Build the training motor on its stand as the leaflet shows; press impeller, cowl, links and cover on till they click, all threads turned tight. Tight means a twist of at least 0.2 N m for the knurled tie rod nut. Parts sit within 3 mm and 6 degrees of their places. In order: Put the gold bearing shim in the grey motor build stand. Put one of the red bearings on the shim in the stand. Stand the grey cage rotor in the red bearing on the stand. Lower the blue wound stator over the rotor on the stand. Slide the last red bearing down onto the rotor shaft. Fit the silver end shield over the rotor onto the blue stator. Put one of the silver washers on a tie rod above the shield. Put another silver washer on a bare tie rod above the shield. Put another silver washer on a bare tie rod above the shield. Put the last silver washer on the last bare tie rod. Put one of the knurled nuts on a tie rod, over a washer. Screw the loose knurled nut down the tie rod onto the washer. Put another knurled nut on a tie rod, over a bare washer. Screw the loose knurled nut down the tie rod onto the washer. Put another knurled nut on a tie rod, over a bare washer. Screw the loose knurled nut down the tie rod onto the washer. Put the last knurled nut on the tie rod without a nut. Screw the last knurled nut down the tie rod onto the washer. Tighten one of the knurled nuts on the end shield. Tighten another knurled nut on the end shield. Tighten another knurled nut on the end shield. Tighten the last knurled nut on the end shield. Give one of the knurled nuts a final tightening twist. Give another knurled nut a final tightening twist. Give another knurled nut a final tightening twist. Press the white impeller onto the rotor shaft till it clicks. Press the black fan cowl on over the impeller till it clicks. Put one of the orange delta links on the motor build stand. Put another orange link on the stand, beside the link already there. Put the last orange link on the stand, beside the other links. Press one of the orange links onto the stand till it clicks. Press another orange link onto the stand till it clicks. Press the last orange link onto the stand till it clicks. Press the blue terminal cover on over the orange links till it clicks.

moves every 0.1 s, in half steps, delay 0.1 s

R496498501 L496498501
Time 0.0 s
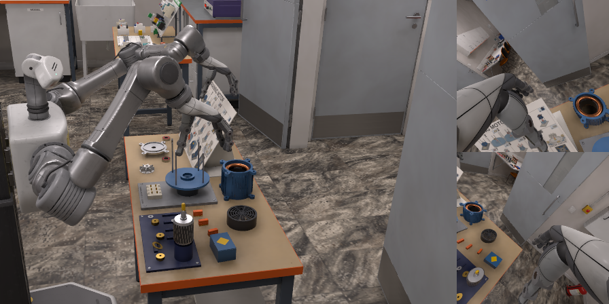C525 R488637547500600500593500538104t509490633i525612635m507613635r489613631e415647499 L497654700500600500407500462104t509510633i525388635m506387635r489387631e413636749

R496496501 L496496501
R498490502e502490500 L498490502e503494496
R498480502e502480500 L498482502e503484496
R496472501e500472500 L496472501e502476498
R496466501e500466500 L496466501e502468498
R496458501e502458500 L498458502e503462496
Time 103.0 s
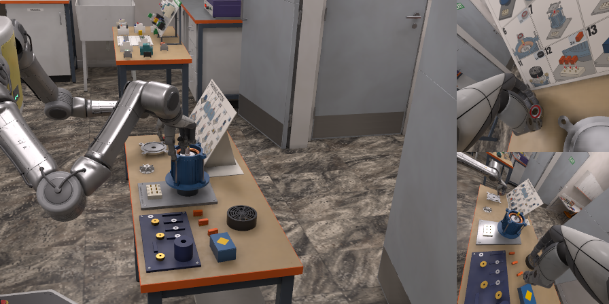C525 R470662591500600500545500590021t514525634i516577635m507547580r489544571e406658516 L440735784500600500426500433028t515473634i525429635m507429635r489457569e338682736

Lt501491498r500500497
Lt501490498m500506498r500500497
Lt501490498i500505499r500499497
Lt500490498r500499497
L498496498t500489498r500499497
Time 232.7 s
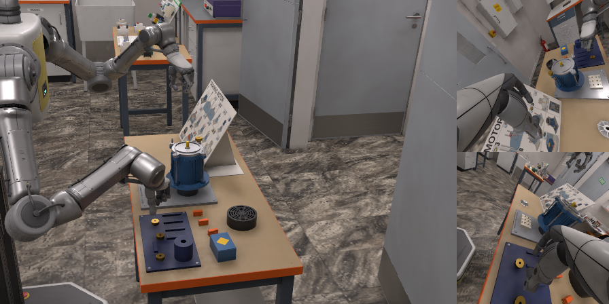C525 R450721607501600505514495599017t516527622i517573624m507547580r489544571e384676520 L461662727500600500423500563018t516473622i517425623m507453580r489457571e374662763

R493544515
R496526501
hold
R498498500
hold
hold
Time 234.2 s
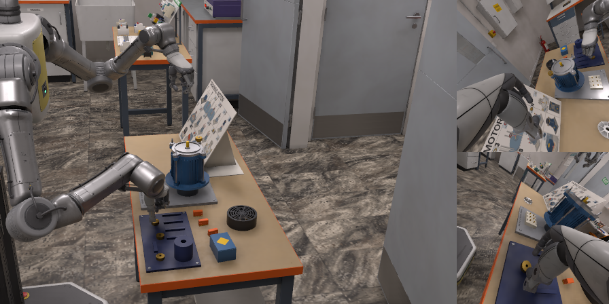C525 R449728610501600505513495599017t516527622i517573624m507547580r489544571e383680525 L461662727500600500423500563018t516473622i517425623m507453580r489457571e374662763

R498516498
R498532498502500498500
R498536498e491512514
R498530498
R498518498
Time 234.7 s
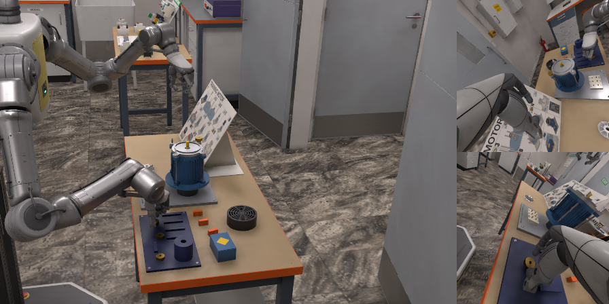C525 R450734610501600506513494599017t516527622i517573624m507547580r489544571e382681526 L461662727500600500423500563018t516473622i517425623m507453580r489457571e374662763

hold
hold
Rt500501500i500498500
Rt501505500i501495500
hold
Rt501505500i501495500
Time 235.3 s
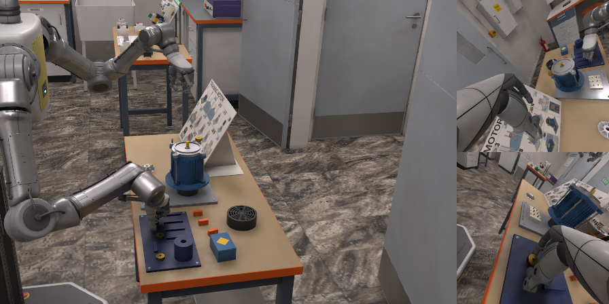C525 R450736609501600506513494599014t516529622i518571624m507547580r489544571e381682527 L461662727500600500423500563018t516473622i517425623m507453580r489457571e374662763

Rt500504500i500495500
Rt500501500i500498499
Rt500505498i500496497m500500498r500500498
Rt500508497i501492496m500500496r500500497
Rt500508498r500500497
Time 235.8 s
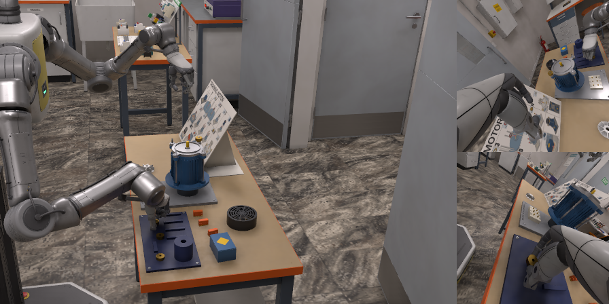C525 R450736609501600506513494599010t517532622i518568623m507547579r489544571e381682527 L461662727500600500423500563018t516473622i517425623m507453580r489457571e374662763

Rt500508498m500500497r500500497
Rt500508498m500500497r500500497
Rt500508498m500500497r500500497
Rt500508498m500500497r500501497
R498496500t500508498m500500497r500501497 L496498501
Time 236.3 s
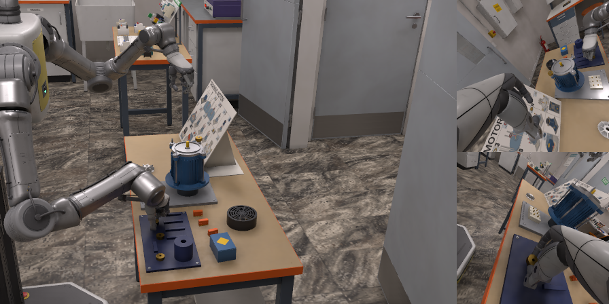C525 R450736609501600506513494599008t517533622i518567623m507547573r489544565e381682527 L461662727500600500423500563018t516473622i517425623m507453580r489457571e374662763

R498484500 L486498515
R498470502t500508498m500500497r500501497 L474498533
R494458511t500508498m500501497 L463498547500498500500
R489450524500502500500t500508498r500501498 L460498555e461498520
R482446545500504500500t500508497m500501499r500501499 L465498550e468498516
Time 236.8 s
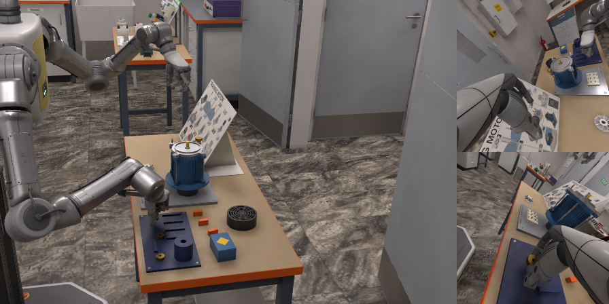C525 R449731610501600506513494599008t517533622i518567623m507548569r489545561e382681526 L456662733500600500422500563018t516473622i517425623m507453580r489457571e368662766

R474446562500504502500t500508497 L474500537502500502500e477496511
R472444574500504502500t500508498 L486500519
R471440578500506500500t500508498
R471440580500506500500t500508498e521528566
R476438581500506500500t500508498e527526573 L498496498
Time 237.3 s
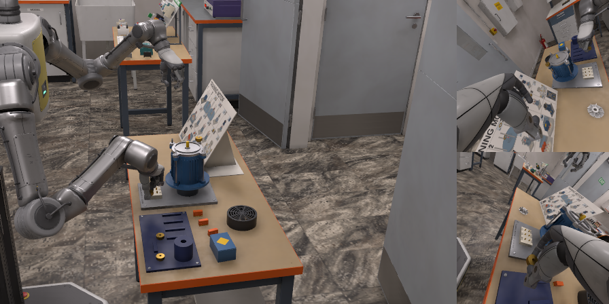C525 R443716627501600505518495598009t517533622i518567623m507549568r489546560e385686535 L451663741500600500422499563018t516473622i517425623m507453580r489457571e362661768

R489434581500506500500t500508498e542520579
R499434580500506500500t500508498
R514436577500506500500t500508498
R527436573500506500500t500508497
R538436572502506500500t500508497
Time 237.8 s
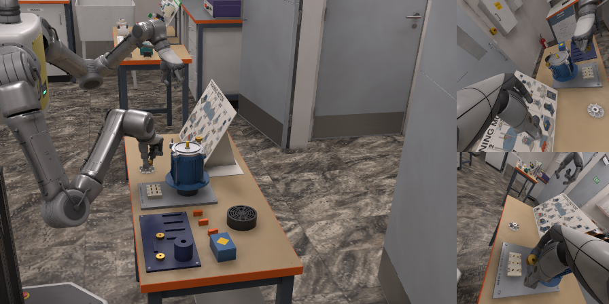C525 R442699649501600505523495597009t517533622i518567623m507549568r489546560e397690556 L451662742499600500422499563018t516473622i517425623m507453580r489457571e362661769

R544438569502506500500t500508498
R545440565500506500500t500508498
R542444560t500508498
R536460551502504498500t500508498
R528480539502504498500t500508498e532478533
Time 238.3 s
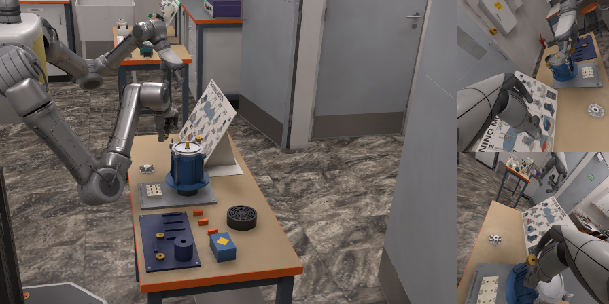C525 R453683668501600504528496596009t517533622i518567623m507549568r489546560e416683577 L451663742499600500422499563018t516473622i517425623m507453580r489457571e362661769

R516508522t500508498e514490511
R505526507t500508497
R500524498t500508497
Rt500508498
Rt499508498
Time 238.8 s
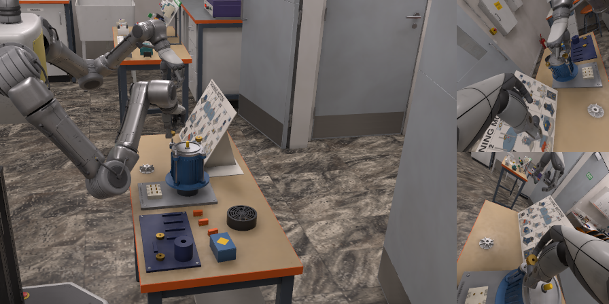C525 R458685674501600505530495595009t517533621i518567623m507549568r489546560e419681580 L451662741499600500422499563018t516473622i517425623m507453580r489457571e362661769

Rt499508498
Rt499508498
Rt499508498
Rt499508498
Rt499508497
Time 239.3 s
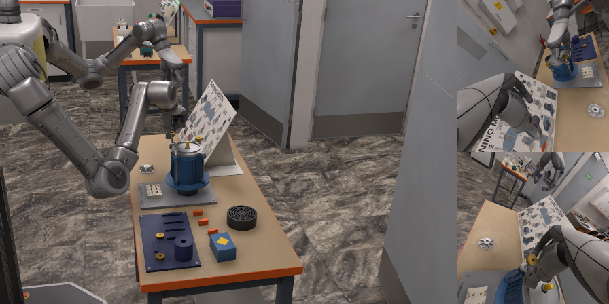C525 R458685674501600505530495595009t517533622i518567623m507549568r489546560e419681580 L451663742499600500422499563018t516473622i517425623m507453580r489457571e362661769

Rt499508497
Rt499508498
Rt499508498
Rt499508498
Rt499508498
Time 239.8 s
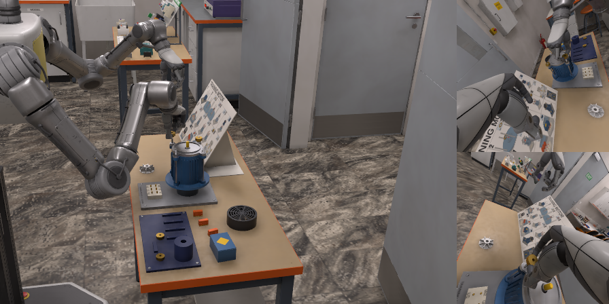C525 R458685674501600505530495595009t517533622i518567623m507549568r489546560e419681580 L451663742499600500422499563018t516473622i517425623m507453580r489457571e362661769

R497498495t499508498 L499498496
Rt499508497
Rt499508497
Rt499508498
Rt499508498
R500500498498502500500t499508498
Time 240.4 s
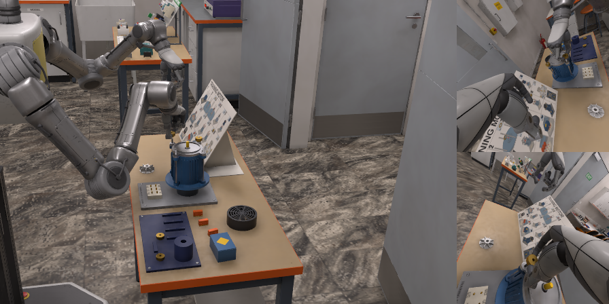C525 R458685674501600505530495595009t517533622i518567623m507549568r489546560e419681580 L451663741499600500422499563018t516473622i517425623m507453580r489457571e363661769

R500504498t499508498
R500508498498500500500t499508498
R500510498t499508497
R498510498t499508497
R498510498t499508498
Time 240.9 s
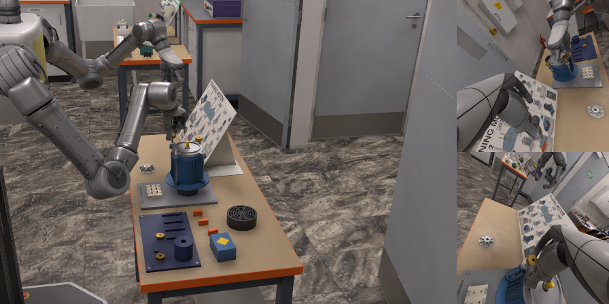C525 R458687674501600503530496595009t517533622i518567623m507549568r489546560e418681580 L451663741499600500422499563018t516473622i517425623m507453580r489457571e363661769

R498508498t499508498
R498508498t499508498
R498510498t499508498
R498510498t499508498
R498508498t499508497
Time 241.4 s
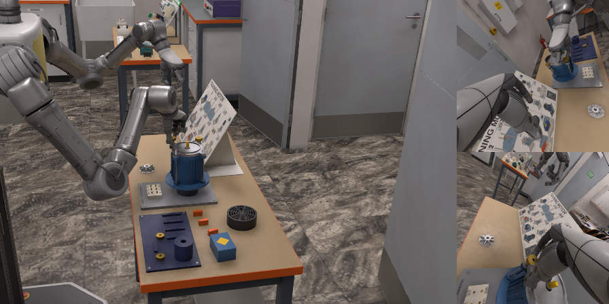C525 R458690674501600503530496595009t517533622i518567623m507549568r489546560e417682580 L451663741499600500422499563018t516473622i517425623m507453580r489457571e363661769

R498504498t499508498i501493498
Rt499508498 L498498498
R498498498t499508498
Rt499508498
Rt499508498
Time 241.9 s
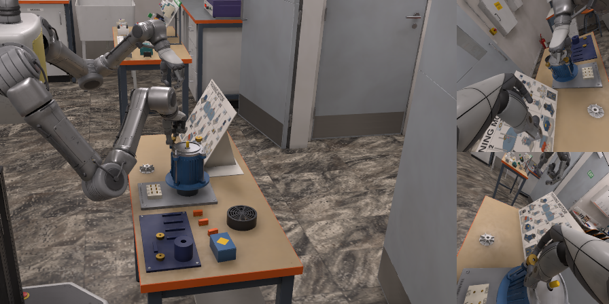C525 R458691674502600503530496595009t517533621i518567623m507549568r489546560e417682579 L451663741499600500422499563018t516473622i517425623m507453580r489457571e363661768

R498500498t499508498
Rt499508498
Rt499508498
Rt500504499i501496499
Rt500501500i500499500
Rt500499500i500501500
hold
Rt500499500i500501500
Rt500499500i500501500
Rt499495500i499505500
Ri499504500
Rt500497500i500503500m500499504r500499503
